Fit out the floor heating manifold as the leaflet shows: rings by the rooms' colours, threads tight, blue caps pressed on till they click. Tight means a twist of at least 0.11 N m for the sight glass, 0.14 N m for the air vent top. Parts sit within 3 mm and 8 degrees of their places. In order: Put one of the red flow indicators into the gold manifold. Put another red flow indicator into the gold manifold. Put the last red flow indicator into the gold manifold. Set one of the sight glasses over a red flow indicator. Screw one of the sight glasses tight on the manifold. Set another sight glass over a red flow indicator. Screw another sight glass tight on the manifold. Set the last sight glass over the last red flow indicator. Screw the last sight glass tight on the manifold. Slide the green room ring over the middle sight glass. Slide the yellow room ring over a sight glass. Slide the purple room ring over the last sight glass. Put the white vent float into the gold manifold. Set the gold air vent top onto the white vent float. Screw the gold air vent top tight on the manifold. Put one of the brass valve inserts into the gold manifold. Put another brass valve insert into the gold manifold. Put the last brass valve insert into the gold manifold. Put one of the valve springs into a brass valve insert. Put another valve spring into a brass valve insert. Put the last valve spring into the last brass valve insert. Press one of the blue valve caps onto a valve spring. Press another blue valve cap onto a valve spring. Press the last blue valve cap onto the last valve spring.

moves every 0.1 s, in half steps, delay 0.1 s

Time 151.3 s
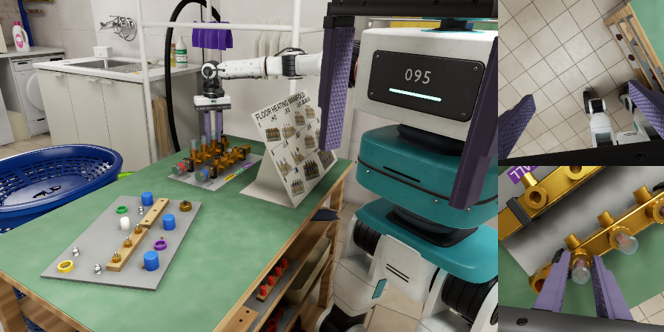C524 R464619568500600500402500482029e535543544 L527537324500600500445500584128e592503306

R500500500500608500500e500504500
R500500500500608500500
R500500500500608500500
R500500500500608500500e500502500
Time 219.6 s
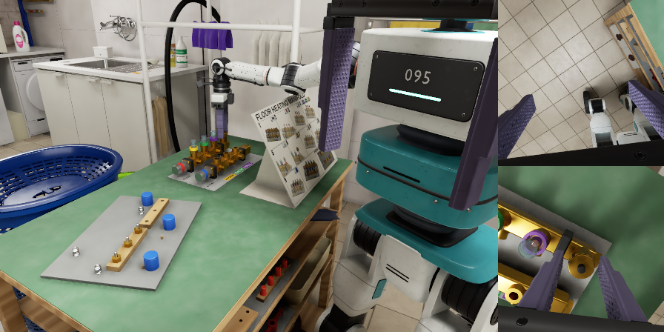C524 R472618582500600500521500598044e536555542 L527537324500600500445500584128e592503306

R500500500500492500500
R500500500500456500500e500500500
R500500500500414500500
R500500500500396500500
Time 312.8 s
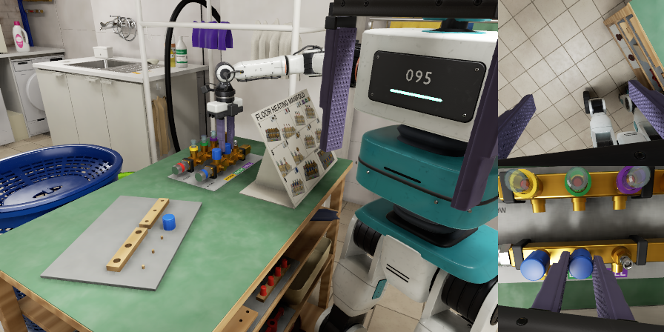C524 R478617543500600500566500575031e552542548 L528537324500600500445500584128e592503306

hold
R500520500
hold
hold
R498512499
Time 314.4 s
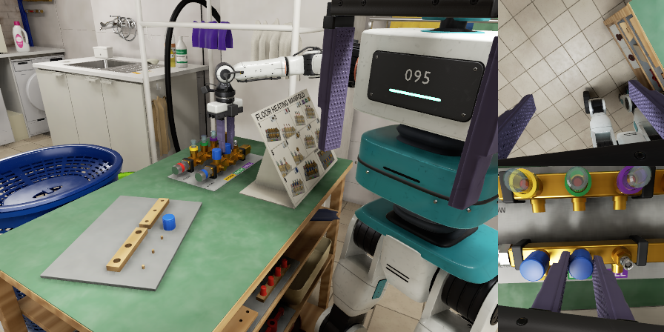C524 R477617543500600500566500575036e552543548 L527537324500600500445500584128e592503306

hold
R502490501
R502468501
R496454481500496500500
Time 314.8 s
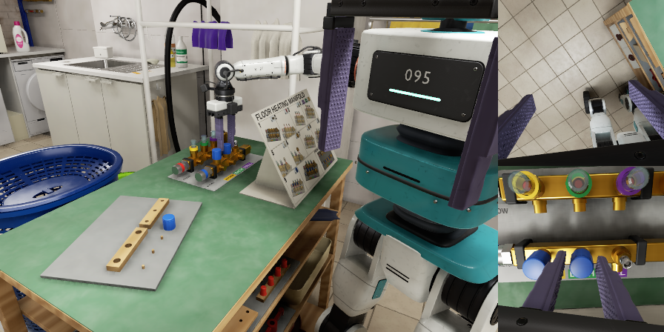C524 R477615543500600500566500575042e552542548 L527537324500600500445500584128e592503306

R484456451500486500500e477498498
R475470424500478500500e461496496
R470486410500474500500e449492493
R470500403501474498500e446496490
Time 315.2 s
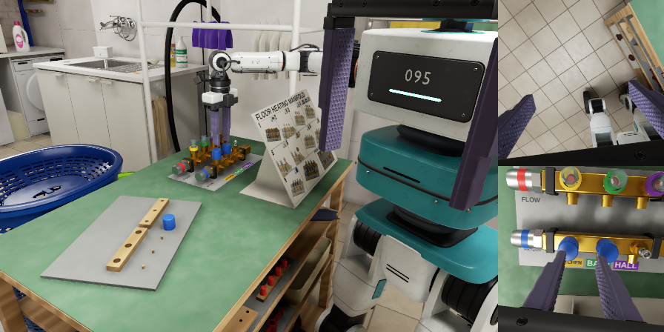C524 R473607530500600500557500582042e548541547 L527537324500600500445500584128e592503306

R471506401498474499500
R469510403498472499500
R470514403500472500500
R470512403500474500500
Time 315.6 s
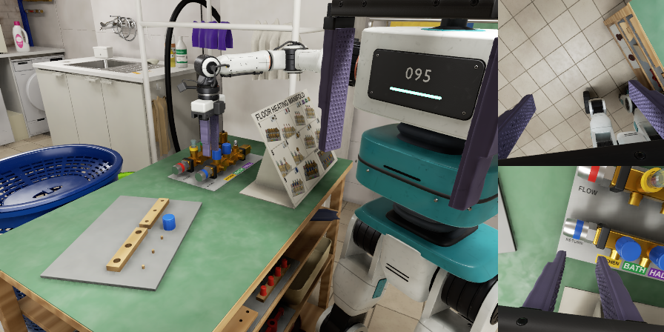C524 R466608509501600501538499592042e534539544 L527537324500600500445500584128e592503305

R470512403497474501500
R469514403497472501500
R470516405498472499500
R470518405500474500500
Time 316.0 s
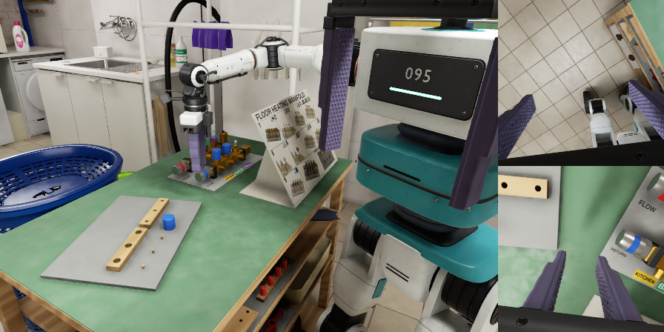C524 R459611487501600501518499598042e518534537 L527537324500600500445500584128e592503305

R470518405499474502500
R470518405497474501500
R470520405497474501500
R470522405499474502500
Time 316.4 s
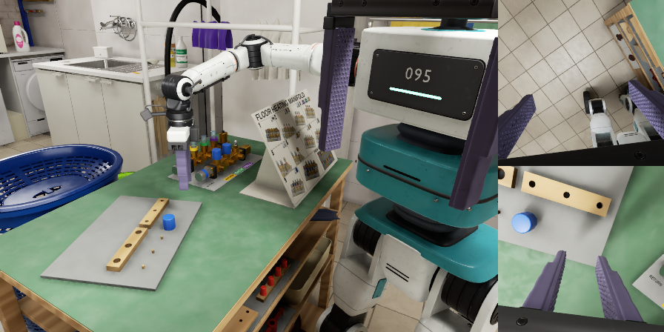C524 R452615466501600500498500600042e501532524 L527537324500600500445500584128e592503305

R471524408500474500500
R475526420498476499500e457498428 Le499500502
R481526442497482501500
R487518465499490504500
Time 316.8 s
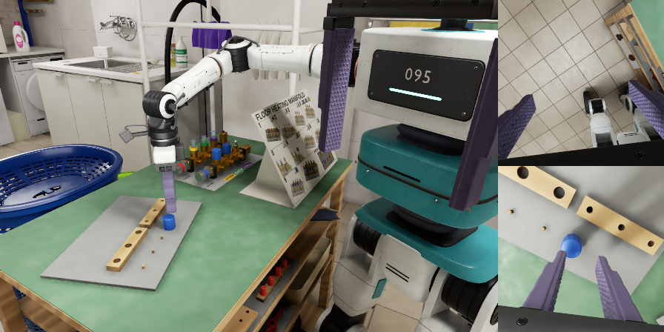C524 R446621447501600500479500598042e489532507 L527538324500600500445500584128e592503306

hold
hold
hold
hold
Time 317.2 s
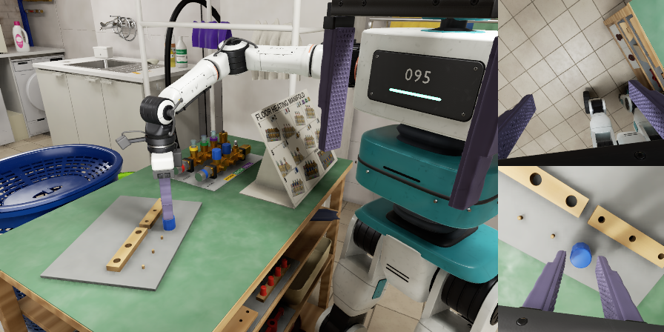C524 R445623445500600500477500597042e487533503 L527537324500600500445500584128e592503306

R498518499
R498534499
R500536500
R499528502
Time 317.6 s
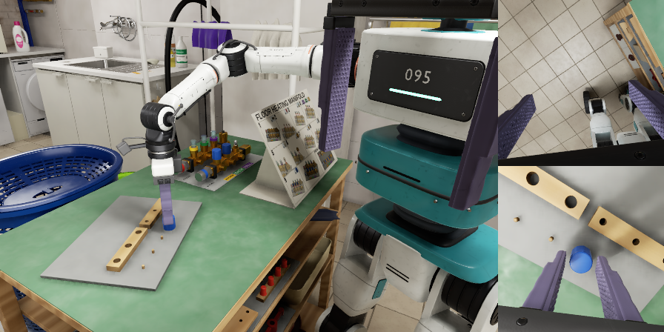C524 R445628444500600500476500597042e487534502 L527537324500600500445500584128e592503306

R499516502
R500506500
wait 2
R502500501500500500485
hold
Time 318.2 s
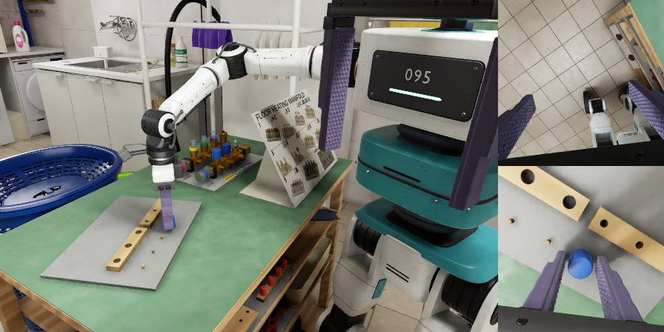C524 R445631445500600500477500597042e486535501 L527537324500600500445500584128e592503306

R500500500
hold
hold
hold
R500486500500500500494
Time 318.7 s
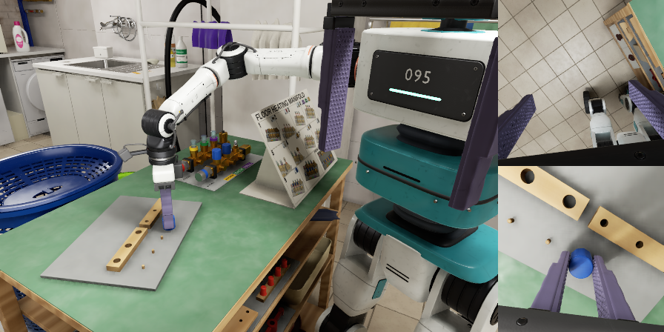C524 R445631445500600500477500597031e486535501 L527537324500600500445500584128e592503306

R500464500
R507450520500506500500
R518448554501516498500
R528452579501522498500
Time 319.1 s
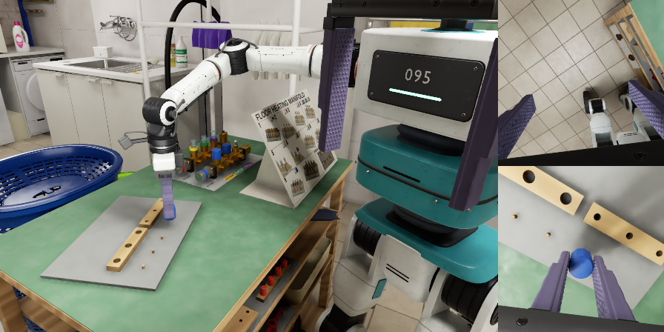C524 R446622448499600500480500598031e488533504 L527537324500600500445500584128e592503306

R532462591501526498500
R532470596501526498500
R534474596501526498500
R534476596500528500500
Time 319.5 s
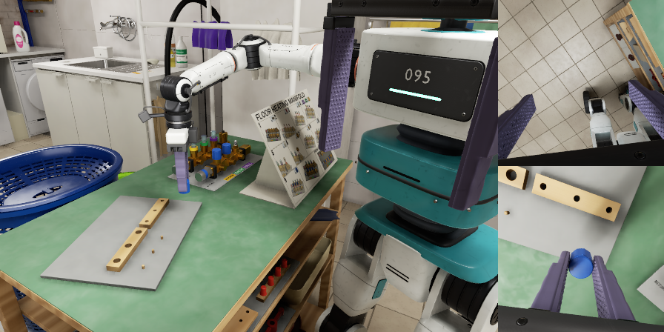C524 R454614468500600500499500600031e500532522 L527537324500600500445500584128e592503306

R534480596501528498500
R534482596501526498500
R534482596503528499500e578520547
R533482598503528499500e580524543
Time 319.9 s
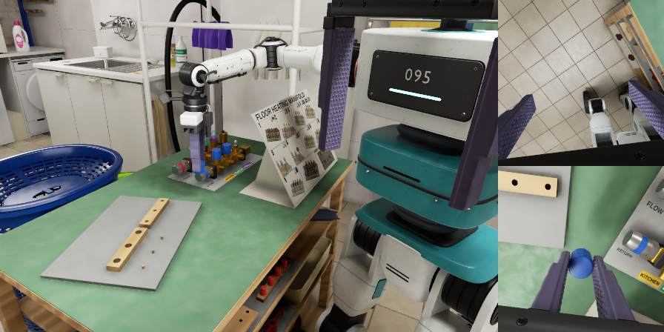C524 R461610490500600499521501598031e517535537 L527537324500600500445500584128e592503306

R533486598501528498500e575524533
R533486598501528498500e575518528
R533488598502526501500e574512524
R535488599502526501500e568512517
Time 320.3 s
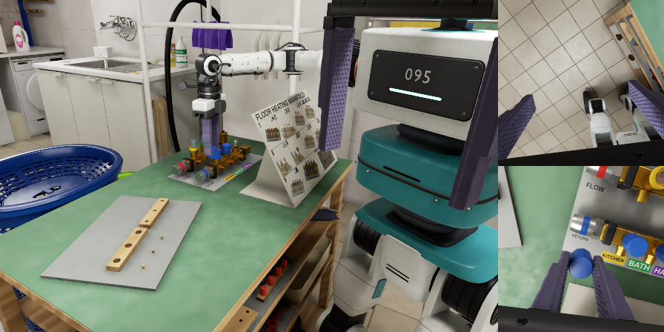C524 R469606511500600499541501591031e534540544 L527538324500600500445500584128e592503306

R535488599501528498500e564514511
R533490598501528498500e555508508
R533496598503528499500e554508505
R533498598502528501500
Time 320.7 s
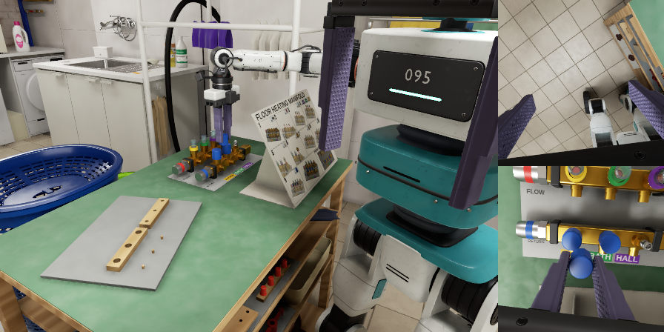C524 R477604533500600499559500580031e549542547 L527538324500600500445500584128e592503306

R532502596500528500500
R528512583503524499500
R520522561503516499500e520510499
R513522535502508501500e509510499
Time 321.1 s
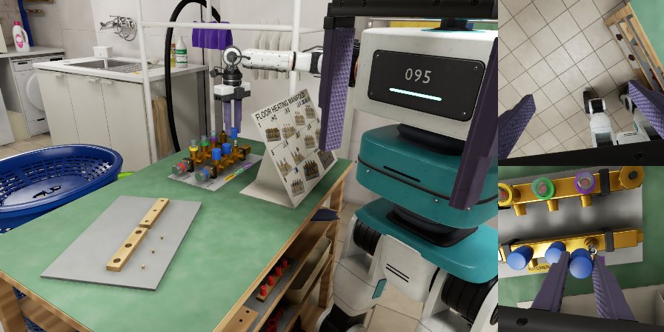C524 R484606553501600500574500567031e558543548 L527537324500600500445500584128e592503306

R506510513502504501500
hold
hold
hold
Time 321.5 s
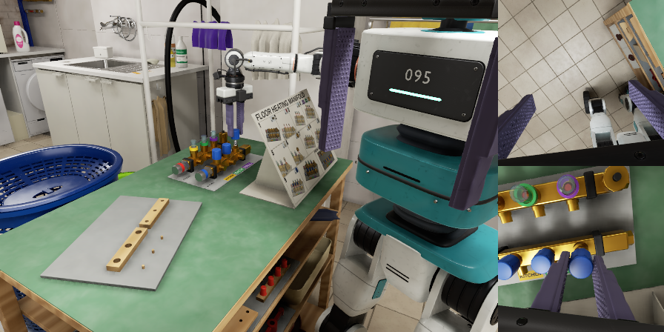C524 R485608555500600500576500565031e560544548 L527537324500600500445500584128e592503306

R498512499500500500490
R500526500
R500530500
R500528500
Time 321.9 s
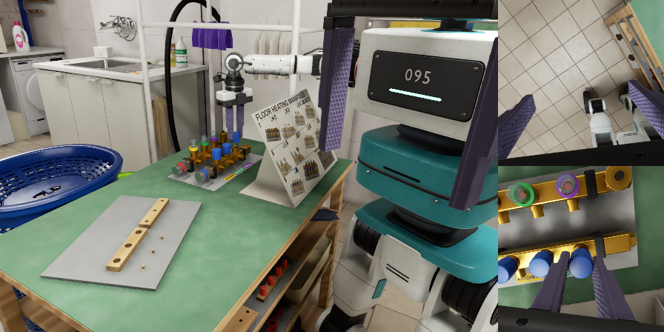C524 R485611555500600501576499565031e560544548 L527537324500600500445500584128e592503306

R500526500
R501522498
R500516500e501512498
R500514500
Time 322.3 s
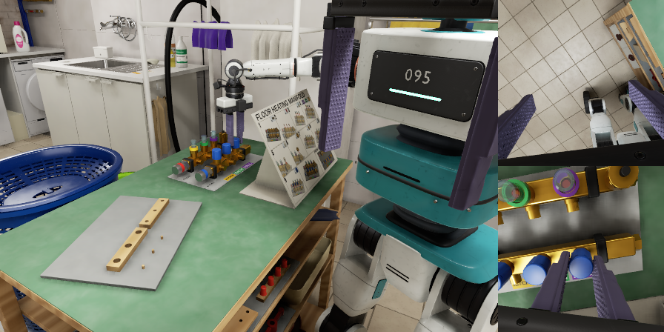C524 R485617555500600501576499565031e560545547 L527537324500600500445500584128e592503306

R500516500
R500520500
R499520502
hold
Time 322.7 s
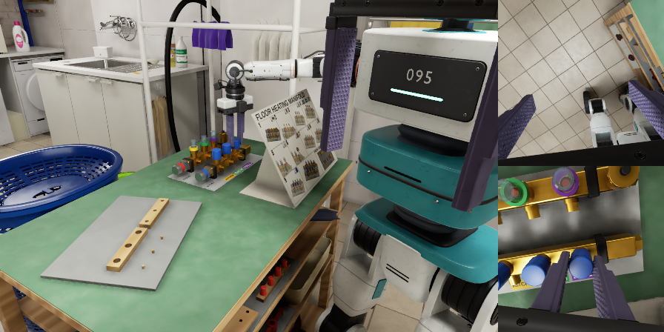C524 R485617555500600501576500565032e560546547 L528537324500600500445500584128e592503306

hold
hold
R498508499
R498500499
R498498499
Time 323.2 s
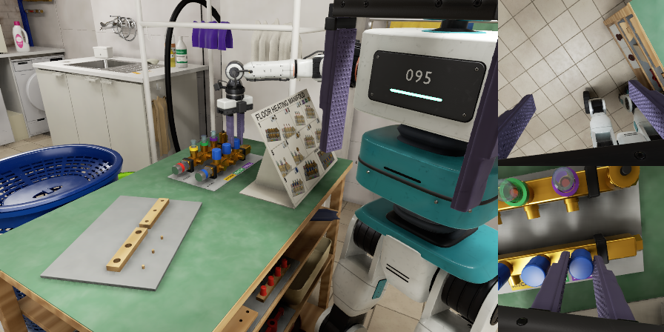C524 R485617555500600501576500565031e560546547 L527538324500600500445500584128e592503306

hold
hold
R498498499498500499519
hold
hold
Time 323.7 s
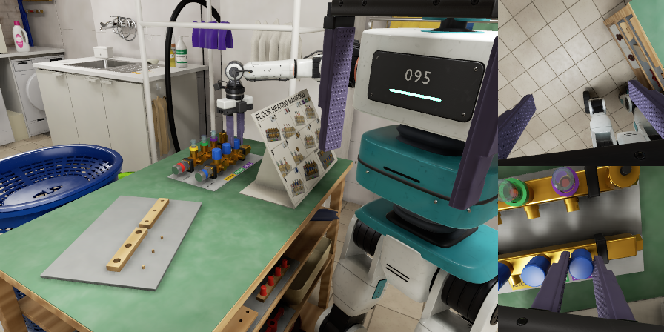C524 R485617555500600500576500565031e560546547 L527537324500600500445500584128e592503306

hold
hold
hold
R500498500
hold
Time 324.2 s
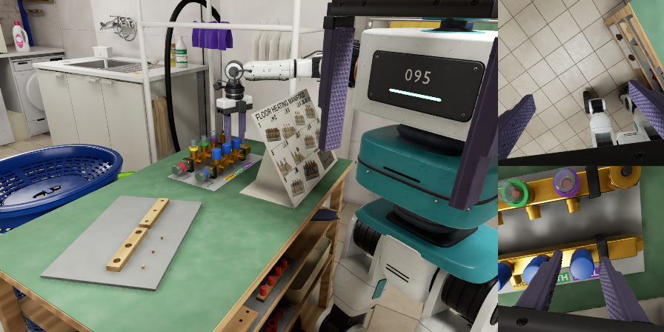C524 R485617555500600500576500565050e560546547 L527537324500600500445500584128e592503306

R502490501
R500470500
R507448492e508494501
R519434477e517496500
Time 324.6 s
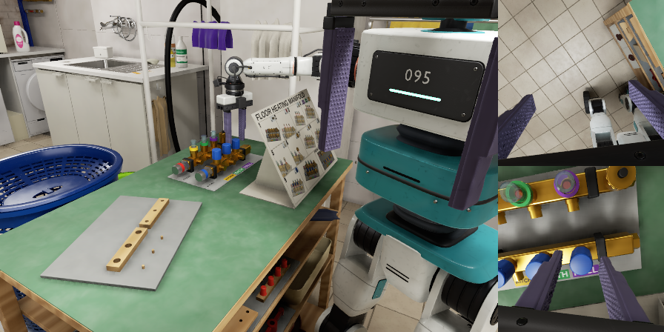C524 R485612555500600500576500565050e560545547 L527537324500600500445500584128e592503306

R533432463e528490500
R544440452e540470500
R544460452e539466500
R534488462e533486498
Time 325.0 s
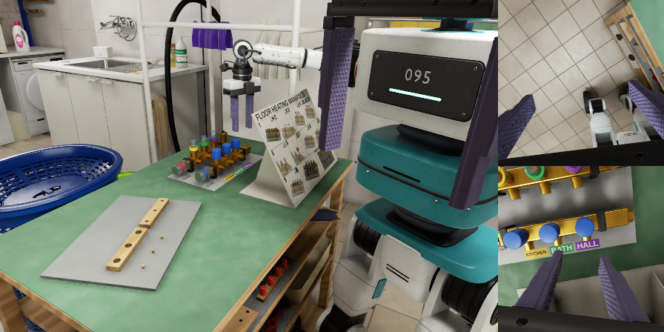C524 R493598546500600500576500565050e566541547 L527537324500600500445500584128e592503306

R520504475e516500497
R508506490e509502499
Re500502500
hold
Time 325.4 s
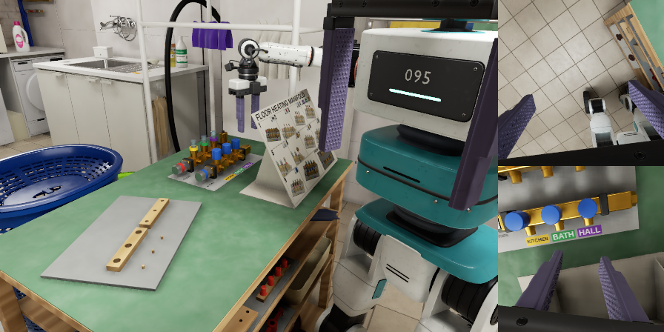C524 R497598542500600500576500565050e571540547 L527537324500600500445500584128e592503306

hold
R500500500
hold
hold
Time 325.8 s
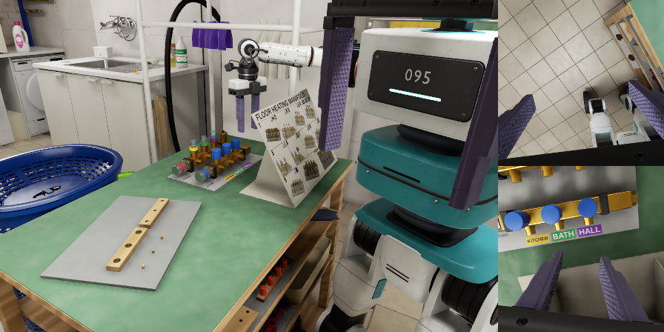C524 R497598542500600500576500565050e571540547 L527537324500600500445500584128e592503306

hold
hold
